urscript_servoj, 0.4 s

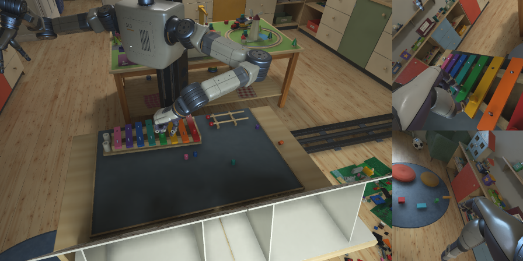R joints 68 62 -39 113 -113 96 -142, 535 -322 252, 0 0 -100, 100 0 0, 96, tips 15 -12 123, 21 106 124, 4 106 125, -13 107 122, -28 104 102. L joints 47 80 -47 104 118 -70 -62, 446 340 95, 1 -6 -100, -21 98 -6, 13, tips 15 -27 124, 15 -67 126, 6 -43 74, -10 -40 66, -21 -39 60. Torso joints 597. Base. Camera 1007 771 720, -66 -36 -66, -48 88 0
servoj([1.1955, 1.0756, -0.6720, 1.9664, -1.9805, 1.6732, -2.4794]) # right
rq_move(0) # right
set_thumb([0.015, -0.012, 0.123]) # right
set_index([0.021, 0.106, 0.124]) # right
set_middle([0.004, 0.106, 0.125]) # right
set_ring([-0.013, 0.107, 0.122]) # right
set_little([-0.028, 0.104, 0.102]) # right
servoj([0.8167, 1.3956, -0.8267, 1.8238, 2.0637, -1.2244, -1.0787]) # left
rq_move(220) # left
set_thumb([0.015, -0.027, 0.124]) # left
set_index([0.015, -0.067, 0.126]) # left
set_middle([0.006, -0.043, 0.074]) # left
set_ring([-0.010, -0.040, 0.066]) # left
set_little([-0.021, -0.039, 0.060]) # left
set_torso([0.597])
set_base([0.000, 0.000, 0.0000])

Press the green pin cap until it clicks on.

servoj([1.2013, 1.0643, -0.6779, 1.9587, -1.9869, 1.6786, -2.4799]) # right
servoj([0.7895, 1.3833, -0.8415, 1.8039, 2.0507, -1.2032, -1.1065]) # left
set_middle([0.006, -0.044, 0.073]) # left
set_ring([-0.010, -0.040, 0.065]) # left
set_little([-0.021, -0.039, 0.059]) # left
set_base([0.000, 0.000, 0.0001])
